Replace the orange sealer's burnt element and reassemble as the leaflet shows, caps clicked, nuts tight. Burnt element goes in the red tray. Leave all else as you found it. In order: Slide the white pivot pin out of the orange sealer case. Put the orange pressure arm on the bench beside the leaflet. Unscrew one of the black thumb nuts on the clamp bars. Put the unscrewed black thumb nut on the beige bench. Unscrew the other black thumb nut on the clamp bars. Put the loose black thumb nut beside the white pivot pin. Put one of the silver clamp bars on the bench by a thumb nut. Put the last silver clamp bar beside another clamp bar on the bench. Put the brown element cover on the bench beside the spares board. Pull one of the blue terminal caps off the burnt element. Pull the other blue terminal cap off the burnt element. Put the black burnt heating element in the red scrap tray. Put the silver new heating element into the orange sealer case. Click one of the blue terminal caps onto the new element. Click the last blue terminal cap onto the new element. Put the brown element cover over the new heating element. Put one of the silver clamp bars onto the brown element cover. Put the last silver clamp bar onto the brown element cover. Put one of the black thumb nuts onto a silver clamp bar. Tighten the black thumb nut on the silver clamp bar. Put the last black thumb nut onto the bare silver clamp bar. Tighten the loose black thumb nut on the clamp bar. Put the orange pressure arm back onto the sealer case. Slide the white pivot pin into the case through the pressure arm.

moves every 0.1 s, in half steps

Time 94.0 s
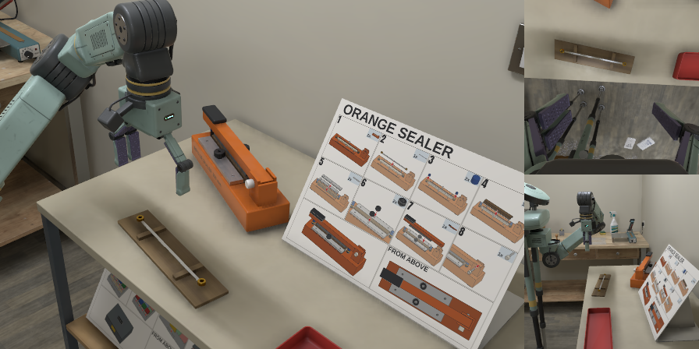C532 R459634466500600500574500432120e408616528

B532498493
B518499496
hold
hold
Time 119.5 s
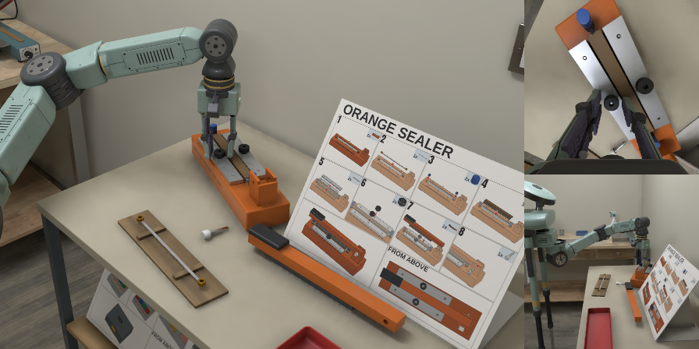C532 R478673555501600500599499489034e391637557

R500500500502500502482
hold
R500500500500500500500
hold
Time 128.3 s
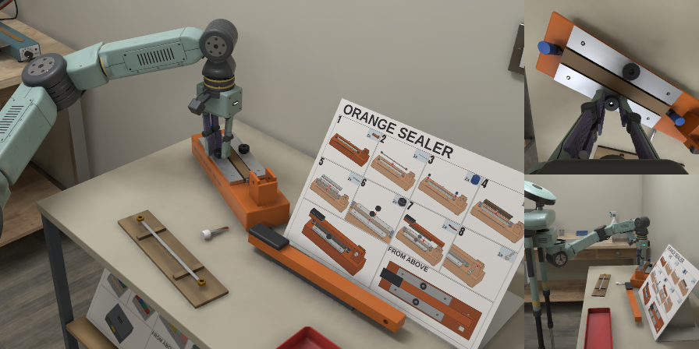C532 R478673555500600500580500440022e391638558

R500500500500394500500
R500500500500394500500
R498500500500394500500e491472491
R498500498500392500500
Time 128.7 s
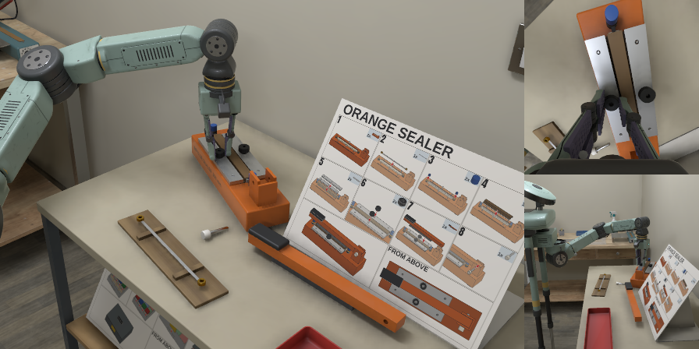C532 R478673555500600500596500527022e390632556

R498500498500392500500
R498500498498392500500e495488494
R498500498498392500500e498496498
R498500498500392500500
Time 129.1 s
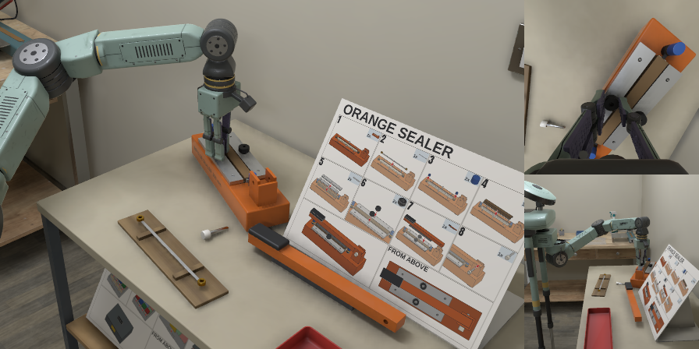C532 R478673555500600500546500589022e389629554

R498500498500392500500e500504502
R498500498500392500500
R500500498500394500500e500504502
R500500498498394500500e500506504
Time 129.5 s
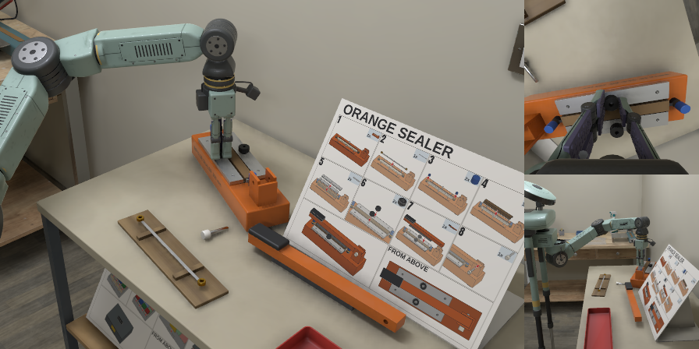C532 R478673556500600501467500594022e389629554

R500500498498392500500e500500500
R500500498500394500500e500506502
R500500498500392500500
R500500498498392500500e500500500
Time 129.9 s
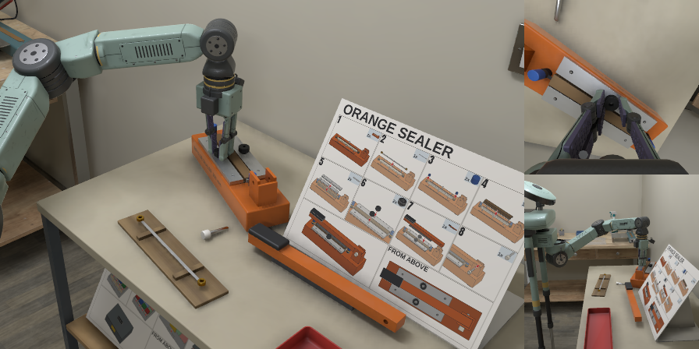C532 R478673556500600501408500540022e389629554

R500500498498392500500e500504502
R500500498500394500500e500500500
R500500498500394500500e500504502
R500500498500394500500
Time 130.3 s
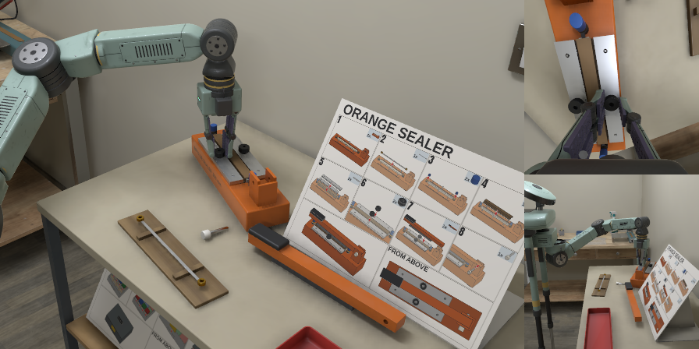C532 R478672555500600500408500461022e389629554

R500500498500392500500
R500500498500400500500
R500500498500422500500
R500500498500446500510e498494496
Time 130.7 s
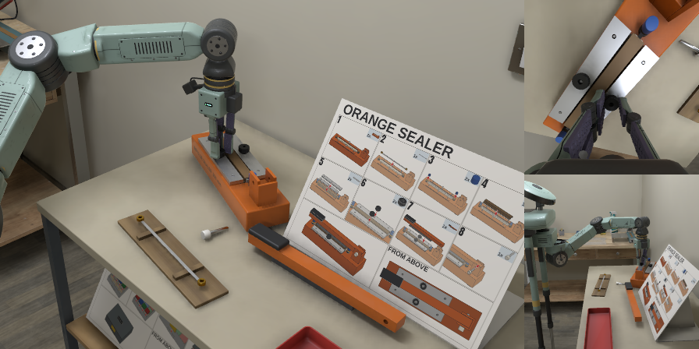C532 R478672555500600500453500412022e389624552

R500500498500472500506
hold
hold
R500500502500508498500
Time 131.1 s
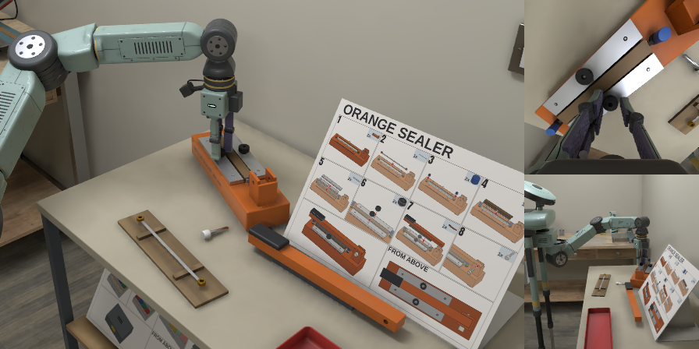C532 R478672555500600500470500405028e389624552

R500500502500546500500
R500500500500586500500
R502502500500604500500
R500502502500608500500
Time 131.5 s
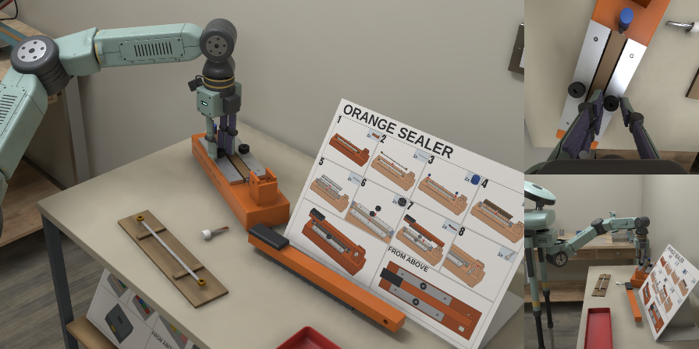C532 R478673555500600500424500435028e389628554

R500500500500606500500
R500500500500606500500
R500500500500608500500
R500500500500610500500
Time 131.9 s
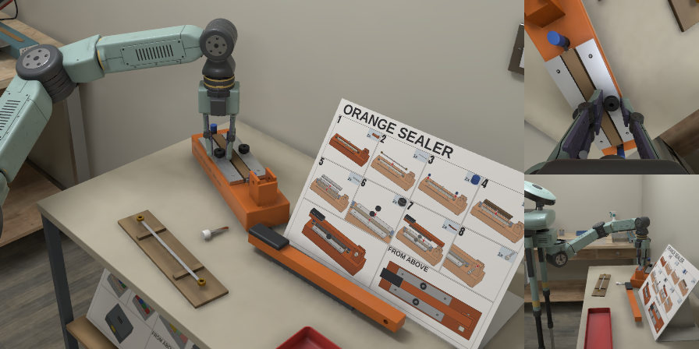C532 R478672555500600500401500510028e390633556

R500500500502606500500
R500500500502606500500
R500500498500606500500
R500500500500608500500
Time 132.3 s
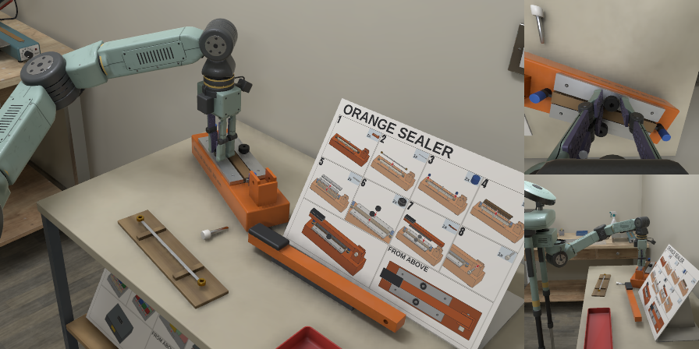C532 R478672555500600500439500580028e391638558

R500500500500608500500e502500500
R500500500500608500500
R500500500500606500500
R500502500500608500500e498494498
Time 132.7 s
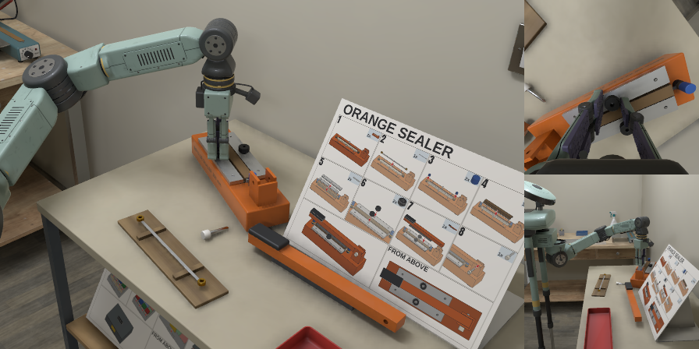C532 R478672555500600500516500599028e392640558

R500500500502610500500
R500498500502606500500
R500502500500608500500e500500500
R500502502500606500500e496490498
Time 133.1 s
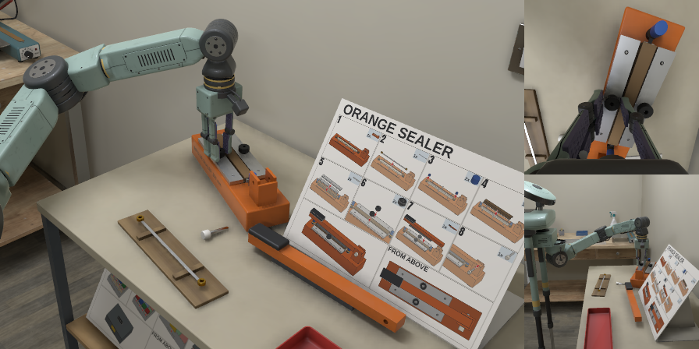C532 R478673555500600500583500555028e392639558

R500498500500608500500
R500500500500606500500e504508502
R500502500500608500500e498492498
R500498500500608500500
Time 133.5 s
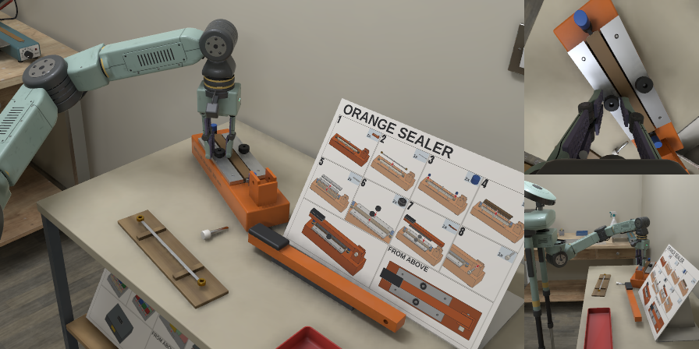C532 R478673555500600500597500476028e392638558

R500498500500606500500
R500502500500608500500e500496498
R500500500502606500500
R498498500502602500500
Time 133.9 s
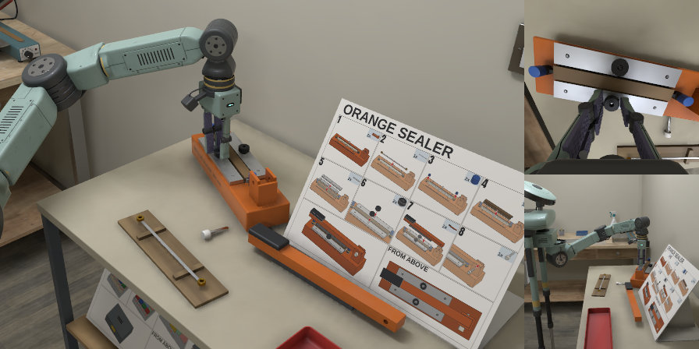C532 R478672555500600500549500413028e392639558

R500502500500580500500
R502502500500554500500
R500498498500526500500
R500500500
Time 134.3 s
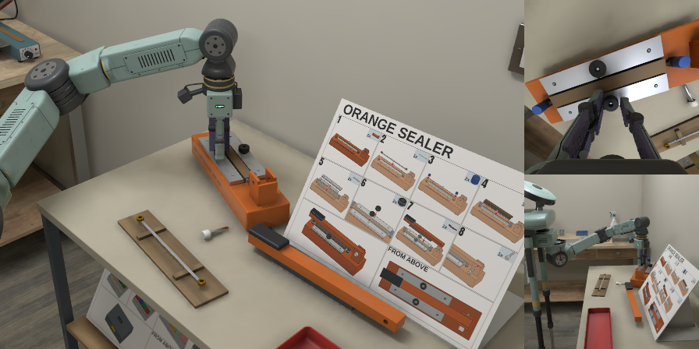C532 R478672555501600500507500400028e392641558

hold
R500500500500500500488
hold
hold
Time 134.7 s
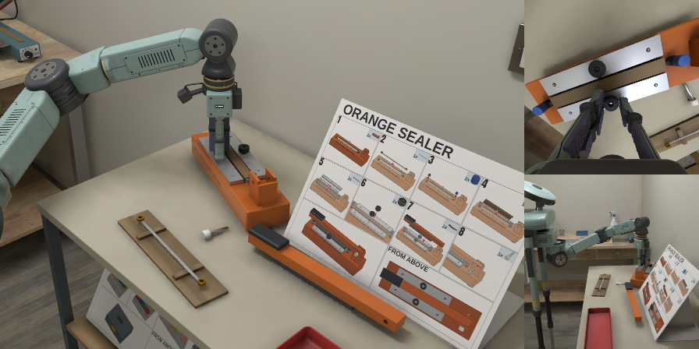C532 R478673555501600500507500400023e392641558

hold
hold
R500500500500500500492
hold
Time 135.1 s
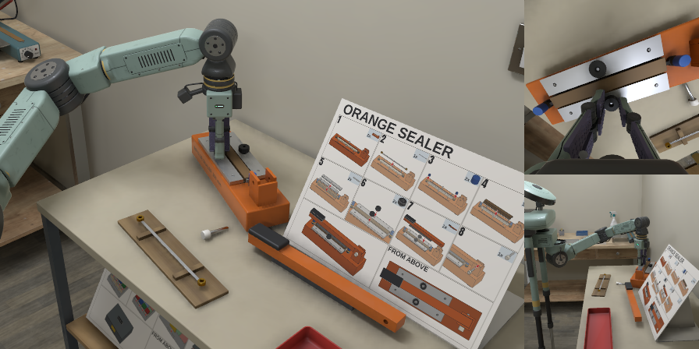C532 R478673555501600500507500400022e392641558

R500500500500498500504
hold
hold
hold
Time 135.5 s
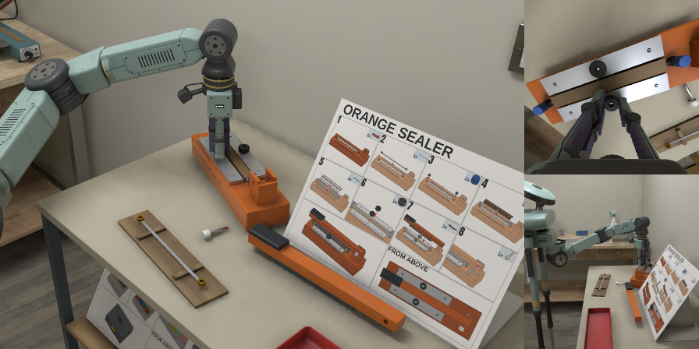C532 R478673555501600500508500400022e392641558

hold
hold
hold
hold
R500500500500456500500e496484496
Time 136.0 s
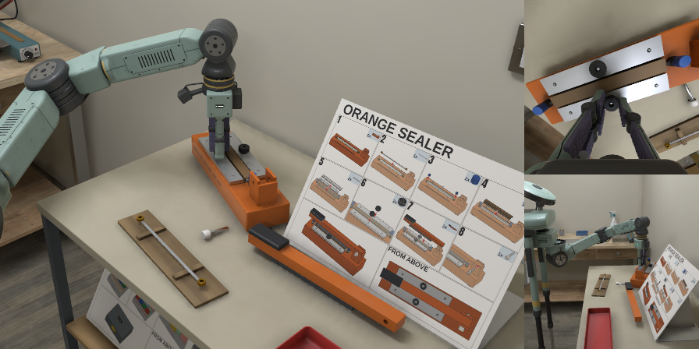C532 R478673555501600500508500400022e392641558

R500500500500410500500
R500500500500394500500
R500500500498394500500
R500500498498392500500
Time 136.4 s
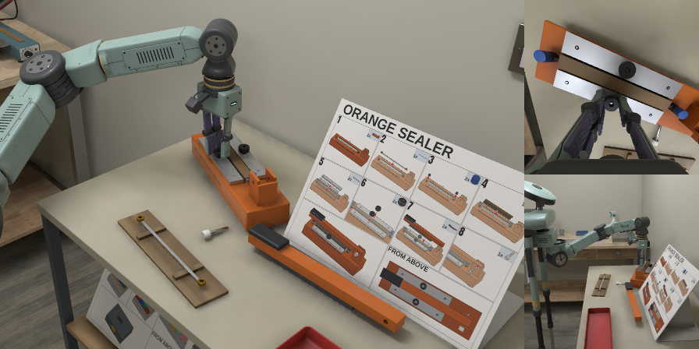C532 R478673555500600500580500440022e391636557

R500500498500392500500
R500500498500394500500
R498500498498392500500
R498500498498392500500
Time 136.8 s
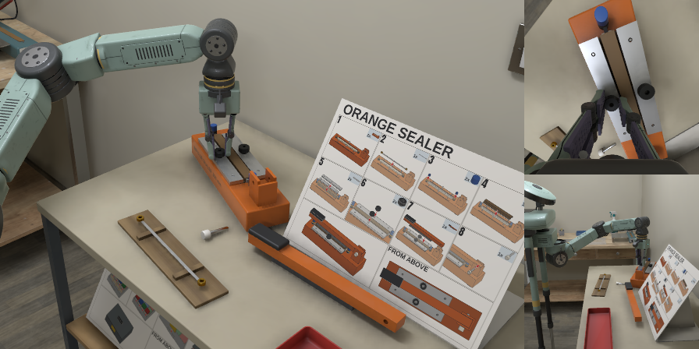C532 R478672555500600500599500517022e390632555

R500500498500392500500
R500500498500394500500e500492496
R500500498498392500500
R500500498498394500500e500504502
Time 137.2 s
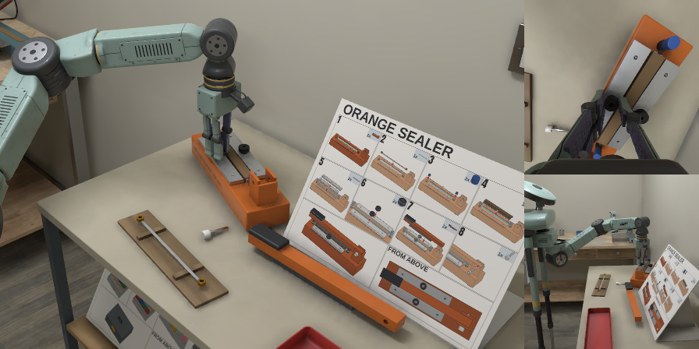C532 R478672556500600500554500584022e389628554

R500500498500394500500e500504502
R500500498500394500500e500500500
R500500498498392500500e500504502
R500500498498392500500
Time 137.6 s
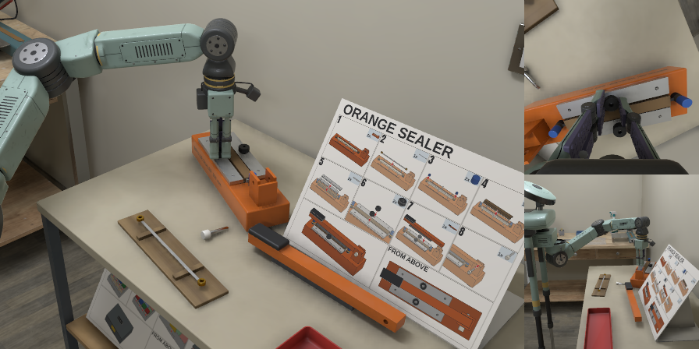C532 R478672556500600500476500597022e389629554

R500500498500394500500e500504502
R500500498500392500500
R500500498498394500500e500506502
R500500498500394500500e500506502
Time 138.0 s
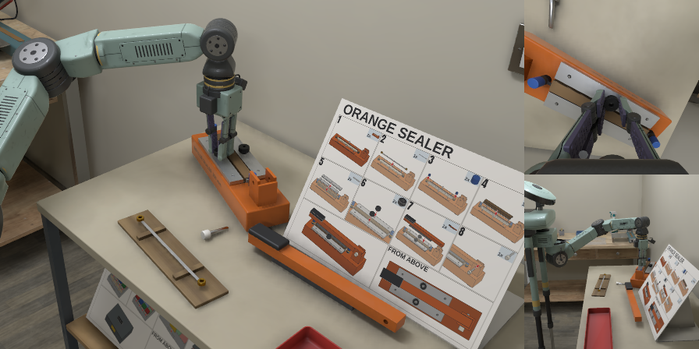C532 R478672555500600500413500550022e389629554

R500500498500394500500
R500500498500392498500e500504502
R500500498500392500500
R500500498498392500500e500504502
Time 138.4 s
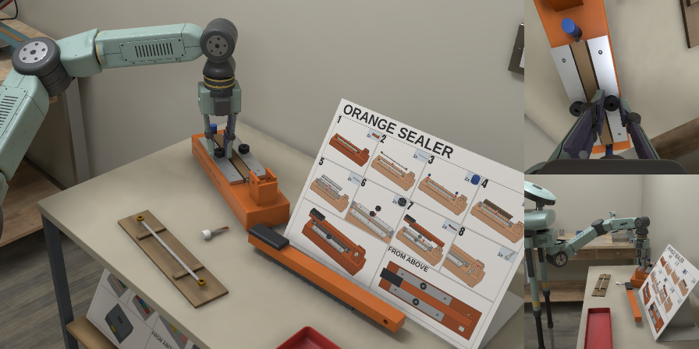C532 R478672555500600501404500470022e389628554

R500500498500394498500e501510506
R500500500500392500500
R500500500498396500500
R500500500500418500500
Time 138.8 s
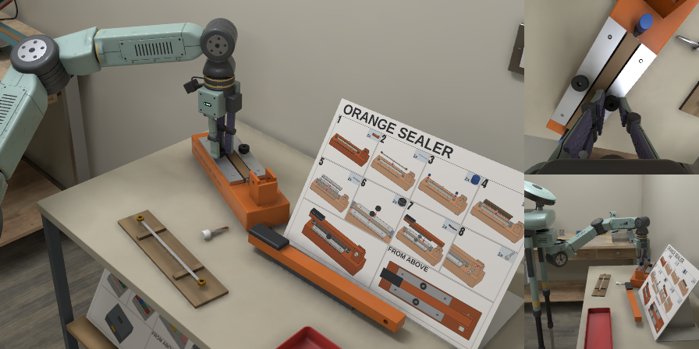C532 R478672555500600500453500412022e389627553

R500500500500450500510
R500500498500472500506
hold
hold
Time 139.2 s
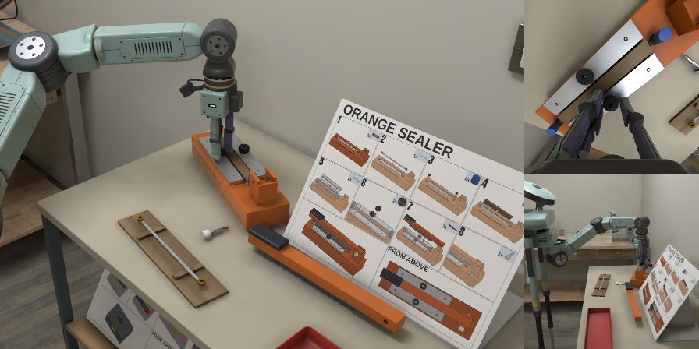C532 R478672555500600500470500405028e389625552

R500500502500508500500
R500500502500546500500
R500500500500586500500
R500500500500604500500
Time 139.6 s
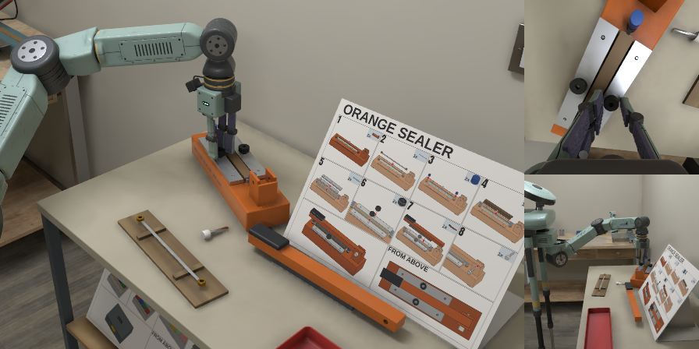C532 R478672555500600500432500427028e389627553

R500500500500606500500
R500500500500608500500
R500500500500610500500
R500500500500606500500
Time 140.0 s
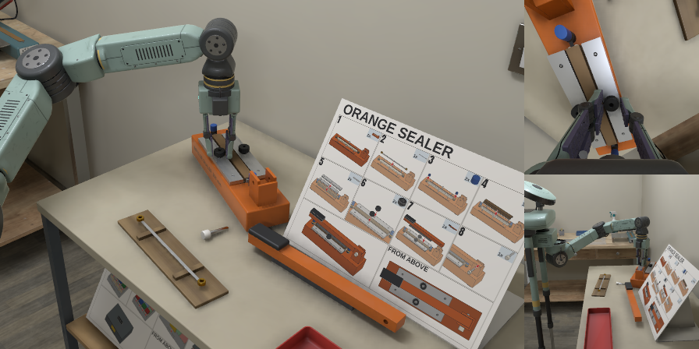C532 R478672555500600500401500489028e390633556

R500500500500608500500
R500502500500606500500e509528509
R500502500502608500500
R500500500502608500500
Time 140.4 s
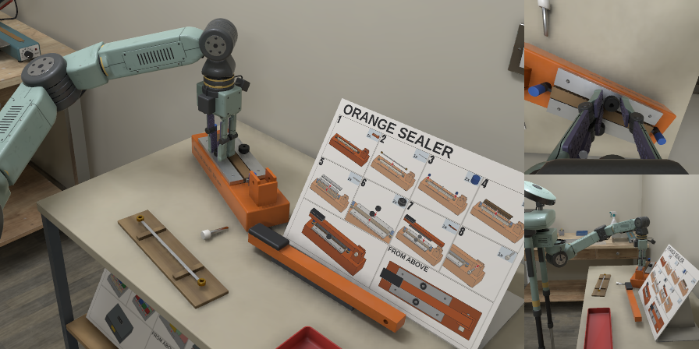C532 R478672555500600500432500573028e391638558

R500498500500606500500e502498500
R500500500500606500500
R500500500500606500500
R500502500500608500500e498496498
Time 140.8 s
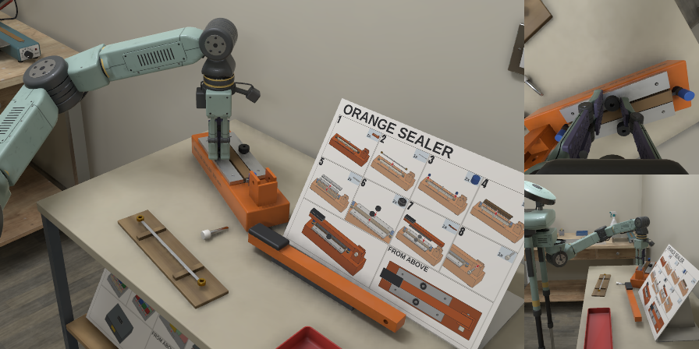C532 R478672555500600500496500600028e392640558

R500500500500608500500e496488496
R500498500502606500500
R502500500500608500500e504508502
R500502500500608500500e498494498
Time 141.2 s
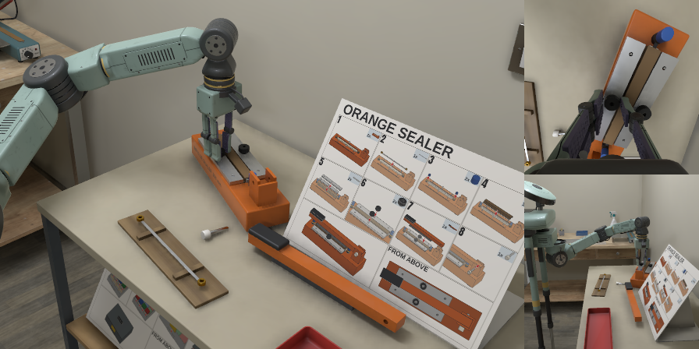C532 R478672555500600500578500563028e392639558

R498500500500606500500
R498500500500608500500
R502502500500608500500e500494498
R502500500500608500500
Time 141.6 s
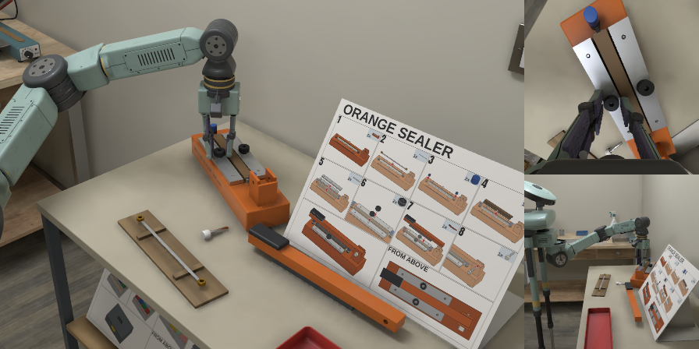C532 R478672555500600500599500486028e392639558

R498496500502606500500
R500500500500608500500e498498500
R500502500500606500500e496486496
R500500500500608500500
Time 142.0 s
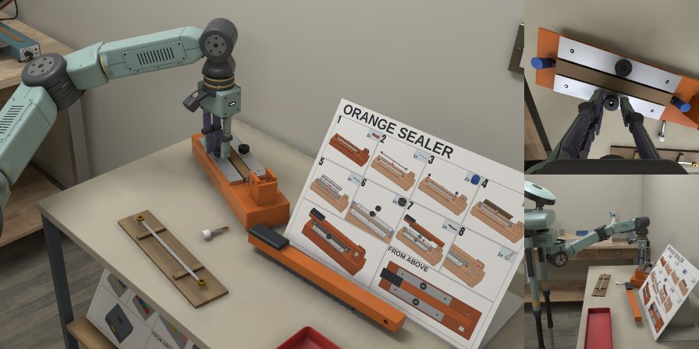C532 R478672555500600500566500425028e392638558

R500500500500602500500
R500500500500580500500
R500500500500552500500
R500500500500526500500
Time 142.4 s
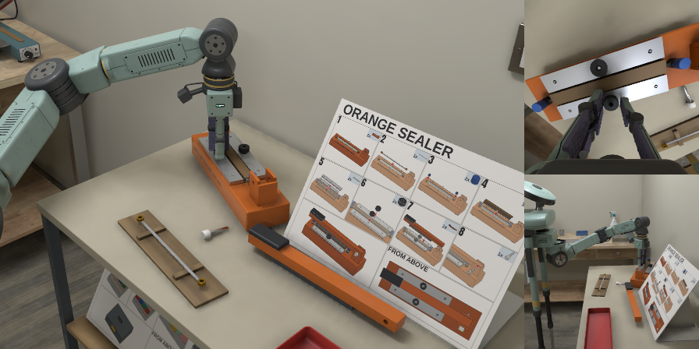C532 R478672555500600500509500400028e393641558

hold
hold
R500500500500500500488
hold
hold
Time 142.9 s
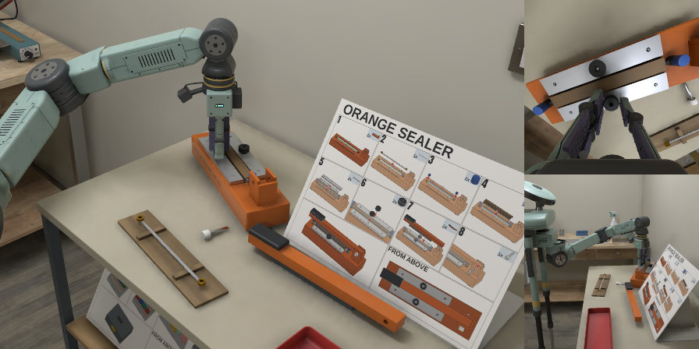C532 R478672555500600500507500400025e393641558

hold
hold
hold
R500500500500500500493
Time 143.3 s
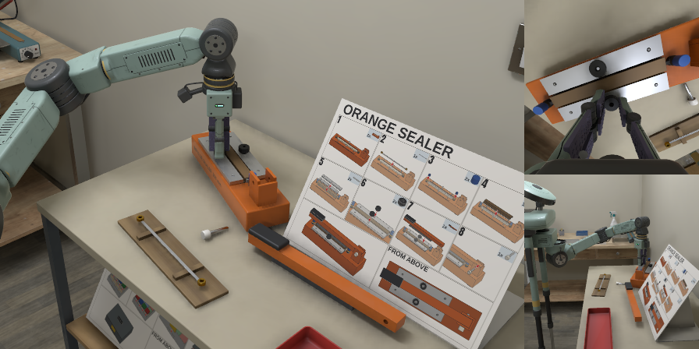C532 R478672555500600500507500400022e393641558

hold
hold
R500500500500454500500
R500500500500410500500
R500500500500396500500
